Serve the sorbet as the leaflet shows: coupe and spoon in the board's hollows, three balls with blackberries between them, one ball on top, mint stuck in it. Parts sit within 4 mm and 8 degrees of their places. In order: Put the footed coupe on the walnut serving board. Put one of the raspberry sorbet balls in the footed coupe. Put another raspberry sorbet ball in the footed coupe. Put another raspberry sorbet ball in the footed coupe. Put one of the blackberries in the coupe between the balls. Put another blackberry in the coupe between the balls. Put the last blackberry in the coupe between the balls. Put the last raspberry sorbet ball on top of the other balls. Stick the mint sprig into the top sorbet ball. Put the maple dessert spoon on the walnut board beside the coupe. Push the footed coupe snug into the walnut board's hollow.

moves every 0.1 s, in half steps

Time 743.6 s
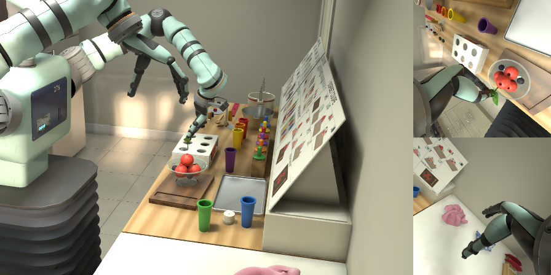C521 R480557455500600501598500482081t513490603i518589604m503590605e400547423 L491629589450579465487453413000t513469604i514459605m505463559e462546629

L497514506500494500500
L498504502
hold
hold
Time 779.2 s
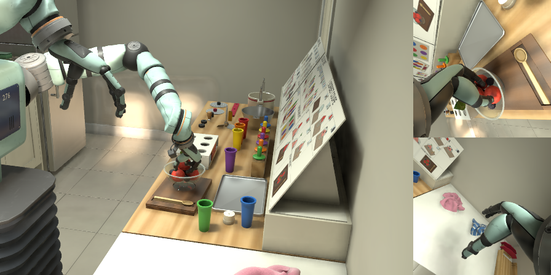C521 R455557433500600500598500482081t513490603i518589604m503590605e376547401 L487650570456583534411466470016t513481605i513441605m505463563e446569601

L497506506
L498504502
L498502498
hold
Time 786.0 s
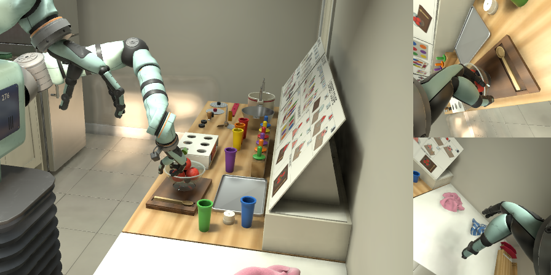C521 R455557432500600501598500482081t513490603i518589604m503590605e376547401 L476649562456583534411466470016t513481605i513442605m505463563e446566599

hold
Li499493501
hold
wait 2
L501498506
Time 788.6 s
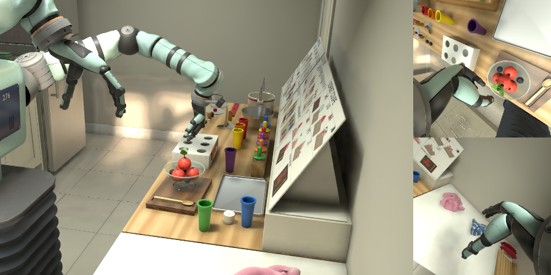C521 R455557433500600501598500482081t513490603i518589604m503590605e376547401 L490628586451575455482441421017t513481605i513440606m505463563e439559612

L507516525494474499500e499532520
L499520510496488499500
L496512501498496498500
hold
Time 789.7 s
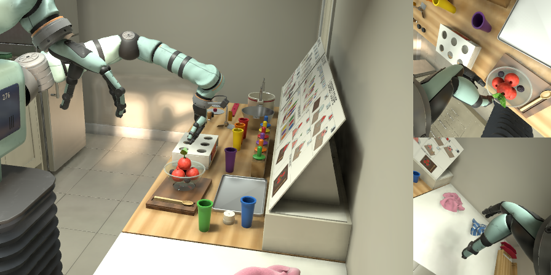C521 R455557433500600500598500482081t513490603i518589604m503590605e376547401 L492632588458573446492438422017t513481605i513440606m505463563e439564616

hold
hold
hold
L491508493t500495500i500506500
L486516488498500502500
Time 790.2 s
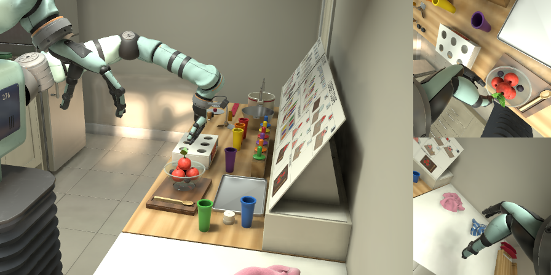C521 R455557433500600500598500482081t513490603i518589604m503590605e376547401 L491633588458573446492438422015t513480605i513441606m505463563e439564616

L486516486t500495500i500506500
L488516485t500499499i500503499
L488514489t500495499i501507498m500500498
L491508491t500499500i500502500m499500500
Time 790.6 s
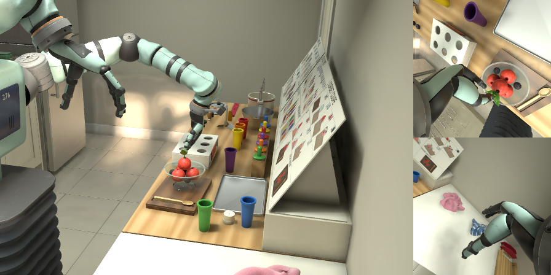C521 R455557433500600500598500482081t513490603i518589604m503590605e376547401 L489637585457572446492437422007t513475604i513448605m505463562e439565616

L493502495t500496499i500504499m500500499
Lt500496499i500504499m500500497
Lt500500501i500498500m500500501
hold
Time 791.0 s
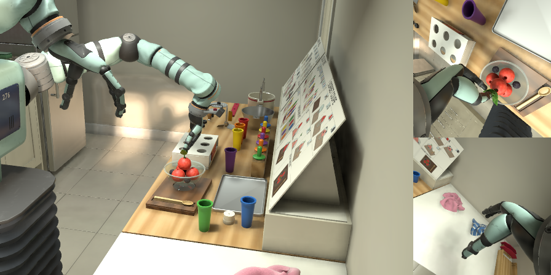C521 R455557433500600500598500482081t513490603i518589604m503590605e376547401 L488638584457572446492437422003t513472604i513451604m505463561e439565616

Lt500501501i500499501
Lt500495500i500502501
Lt500494500
Li500504500
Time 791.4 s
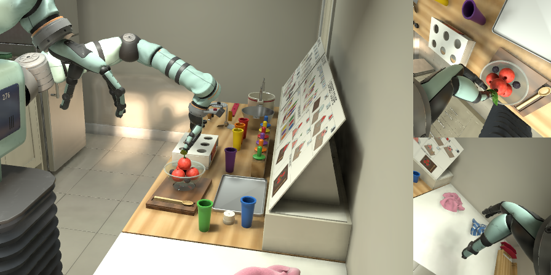C521 R455557433500600500598500482081t513490603i518589604m503590605e376547401 L488638584457572446492437423000t513469605i513451606m505463563e439565616

Lt500495500i501505500
Lt500495500i501505500
Lt500497500
Lt500497499i500503499m500500499
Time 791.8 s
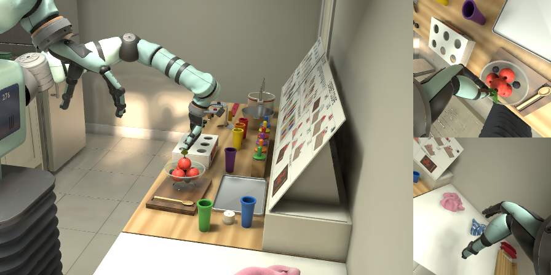C521 R455557433500600500598500482081t513490603i518589604m503590605e376547401 L488638584457572446492437423000t513466605i514455606m505463563e439565616

Lm500500498
Lt500494498i500505498m500500497
hold
Lt500495499i501505499
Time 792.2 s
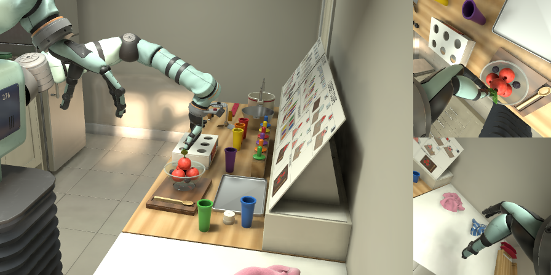C521 R455557433500600500598500482081t513490603i518589604m503590605e376547401 L489638584457572446492437423000t513465605i514455606m505463560e439565616

L498496498504504499500m500500499
L499494496508508501500
L499492494512512500500
L501492492514514500500
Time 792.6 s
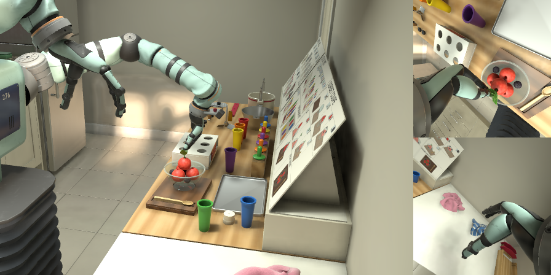C521 R455557433500600500598500482081t513490603i518589604m503590605e376547401 L489637583453576454487443419000t513466605i514456606m505463559e440565613

L501492492516516500500
L501494490516518500500
L501496492516516500500
L499496492514514500500
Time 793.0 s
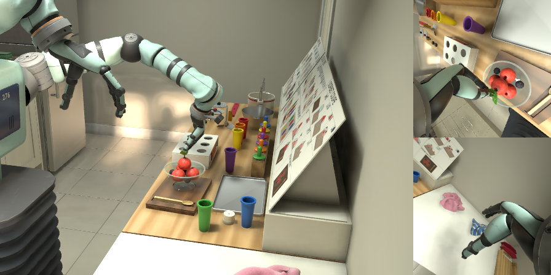C521 R455557433500600500598500482081t513490603i518589604m503590605e376547401 L489637582449580469477453415000t513466605i514456606m505463559e443564608

L497498496
L498500500502502500500
hold
hold
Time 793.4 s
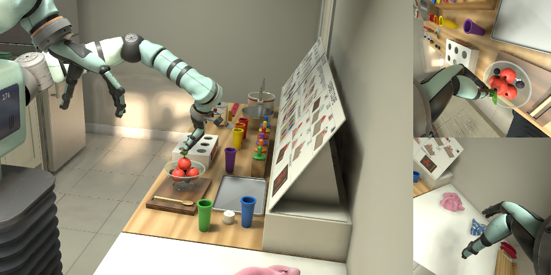C521 R455557433500600500598500482081t513490603i518589604m503590605e376547401 L489637582448581472475455414000t512466605i514456606m505463559e443564606

hold
L496498501502496502500
L496500501502492502500
L498500500502490502500
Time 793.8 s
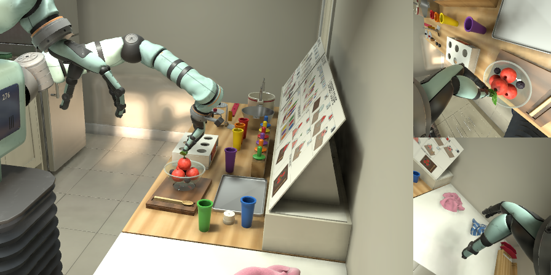C521 R455557433500600501598500482081t513490603i518589604m503590605e376547401 L489637582448580471479455413000t512466605i514456606m505463559e444564605

L498498500502488502500
Lt502494498i500503499
hold
hold
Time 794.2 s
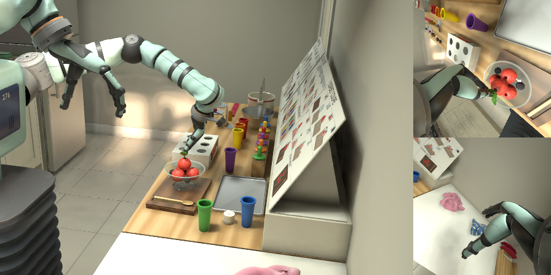C521 R455557433500600500598500482081t513490603i518589604m503590605e376547401 L489637581449580470483456412000t513466605i514456606m505463559e444564605

L496496503500496500500
L496496503500492500500
L496498503500490500500
L496498503502490500500
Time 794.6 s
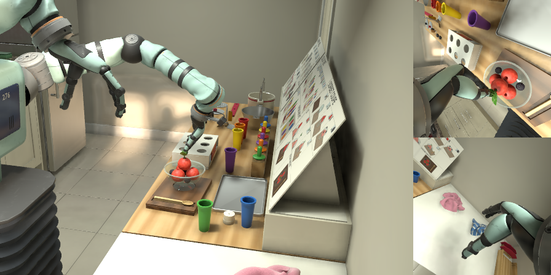C521 R455557433500600500598500482081t513490603i518589604m503590605e376547401 L489637582451580467488456411000t513466605i514456606m505463559e444564605

hold
L496498501500498500500
hold
hold
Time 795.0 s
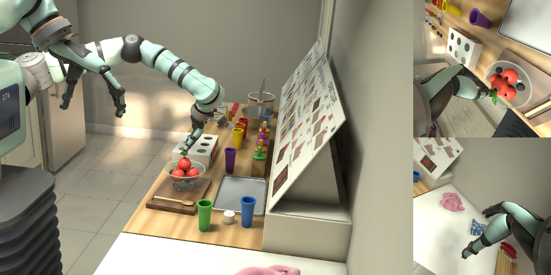C521 R455557433500600500598500482081t513490603i518589604m503590605e376547401 L489637582451580466490456411000t513466605i514456606m505463559e444564605

Lt501496499i500502499
Lt500499500i500501500
Lt500501500i500499500
Lt500501500i500498501
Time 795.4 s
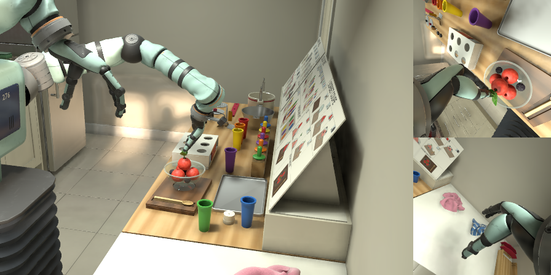C521 R455557433500600500598500482081t513490603i518589604m503590605e376547401 L489637582451580466490456411000t512468605i514456606m505463559e444564605

Lt500501500i499497501
Lt500502499i499496500
Lt500505499i499494500m500500501
Lt501507499i499492500m500500502
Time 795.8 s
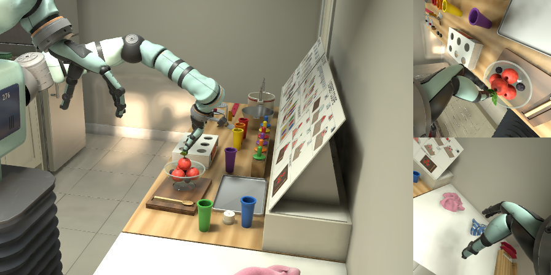C521 R455557433500600500598500482081t513490603i518589604m503590605e376547401 L489637582451580466490456411000t512470605i513454606m505463560e444564605

Lt501504500i499491500
Lt500502500m500500502
Li500497499
Li500500499m500500501
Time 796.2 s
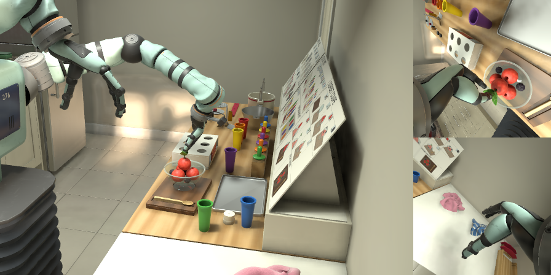C521 R455557433500600500598500482081t513490603i518589604m503590605e376547401 L489637582451580466490456411005t512473604i513448606m505463562e444564605

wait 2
L498496502
L505484505
L514472510
L520456515
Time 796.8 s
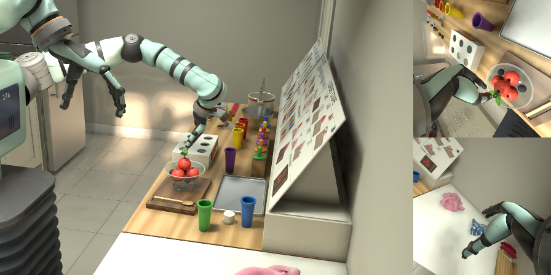C521 R455557433500600500598500482081t513490603i518589604m503590605e376547401 L491633583451580466490456411005t512473604i513448606m505463562e444563604

L525444519
L521434517e502492488
L516430514e500492488
L510436511
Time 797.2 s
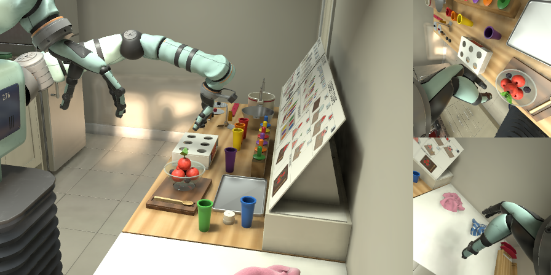C521 R455557433500600500598500482081t513490603i518589604m503590605e376547401 L496619587451580466490456411005t512473604i513448606m505463562e444561602

L505446507e502494488
L505454503e501506494
L502466502e506516497
L498482502e506514497
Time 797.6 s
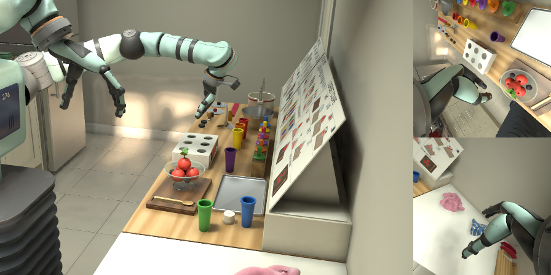C521 R455557433500600501598500482081t513490603i518589604m503590605e376547401 L498611587451581466490456411005t512473604i513448606m505463562e444560602

hold
hold
hold
L491486507499506494500t500505500i500495500
L484476512498512488500t500511500i500489500
